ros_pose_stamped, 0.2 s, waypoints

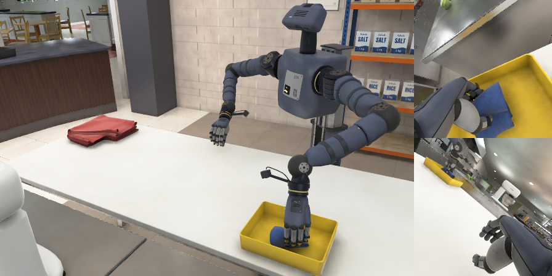R 411 -146 56, 31 35 -88, 60 65 47, 38, tips 15 20 124, 21 73 126, 4 73 125, -13 74 122, -28 76 109. L 507 558 52, -13 -17 -98, -60 -77 21, 31, tips 15 -24 124, 21 -70 126, 4 -70 125, -13 -70 122, -28 -72 110. Base. Camera 1066 1275 783, -34 -85 -41, -92 39 -4
right_pose: {position: {x: 0.4108, y: -0.1461, z: 0.0565}, orientation: {x: 0.349, y: 0.906, z: 0.225, w: 0.084}}
right_gripper: {position: 0.0383}
right_thumb: {thumb_x: 0.0150, thumb_y: 0.0202, thumb_z: 0.1245}
right_index: {index_x: 0.0208, index_y: 0.0734, index_z: 0.1256}
right_middle: {middle_x: 0.0042, middle_y: 0.0735, middle_z: 0.1252}
right_ring: {ring_x: -0.0126, ring_y: 0.0737, ring_z: 0.1218}
right_little: {little_x: -0.0278, little_y: 0.0763, little_z: 0.1095}
left_pose: {position: {x: 0.5071, y: 0.5582, z: 0.0521}, orientation: {x: 0.941, y: -0.321, z: -0.035, w: 0.102}}
left_gripper: {position: 0.0314}
left_thumb: {thumb_x: 0.0153, thumb_y: -0.0237, thumb_z: 0.1242}
left_index: {index_x: 0.0213, index_y: -0.0702, index_z: 0.1256}
left_middle: {middle_x: 0.0036, middle_y: -0.0699, middle_z: 0.1254}
left_ring: {ring_x: -0.0126, ring_y: -0.0704, ring_z: 0.1218}
left_little: {little_x: -0.0280, little_y: -0.0720, little_z: 0.1096}
base: {forward: 0.0000, left: 0.0000, turn_left: 0.000}

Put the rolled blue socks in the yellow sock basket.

right_pose: {position: {x: 0.4106, y: -0.1462, z: 0.0565}, orientation: {x: 0.349, y: 0.906, z: 0.225, w: 0.084}}
right_gripper: {position: 0.0382}
right_thumb: {thumb_x: 0.0151, thumb_y: 0.0206, thumb_z: 0.1247}
right_index: {index_x: 0.0208, index_y: 0.0735, index_z: 0.1255}
right_middle: {middle_x: 0.0043, middle_y: 0.0735, middle_z: 0.1251}
right_little: {little_x: -0.0278, little_y: 0.0760, little_z: 0.1094}
left_pose: {position: {x: 0.5077, y: 0.5568, z: 0.0647}, orientation: {x: 0.942, y: -0.324, z: -0.030, w: 0.087}}
left_gripper: {position: 0.0309}
left_thumb: {thumb_x: 0.0153, thumb_y: -0.0238, thumb_z: 0.1246}
left_index: {index_x: 0.0213, index_y: -0.0699, index_z: 0.1256}
left_ring: {ring_x: -0.0126, ring_y: -0.0706, ring_z: 0.1218}
left_little: {little_x: -0.0280, little_y: -0.0722, little_z: 0.1096}
